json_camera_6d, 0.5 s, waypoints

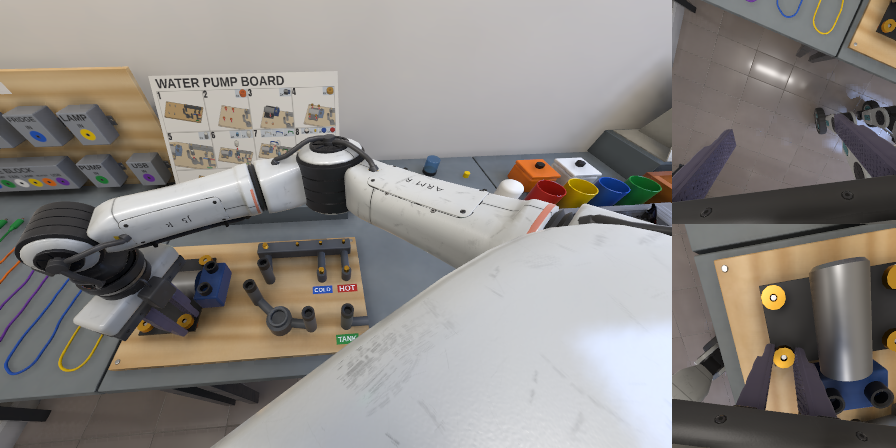R -288 184 454, 0 66 76, 24 -73 64, 25. L -502 236 114, 0 65 76, 83 -42 37, 128. Base. Head -34 49. Camera 511, 0 -66 -76
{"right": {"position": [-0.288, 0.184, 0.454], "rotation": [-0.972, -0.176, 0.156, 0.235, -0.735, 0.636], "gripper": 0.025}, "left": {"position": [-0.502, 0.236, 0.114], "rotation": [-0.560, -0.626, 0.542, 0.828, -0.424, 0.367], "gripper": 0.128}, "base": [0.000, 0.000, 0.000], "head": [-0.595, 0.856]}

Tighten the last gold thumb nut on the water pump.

{"right": {"position": [-0.288, 0.184, 0.454], "rotation": [-0.158, -0.745, 0.648, 0.987, -0.120, 0.103], "gripper": 0.000}, "left": {"position": [-0.502, 0.237, 0.114], "rotation": [-0.560, -0.626, 0.542, 0.828, -0.424, 0.367], "gripper": 0.128}, "base": [0.000, 0.000, 0.000], "head": [-0.594, 0.856]}
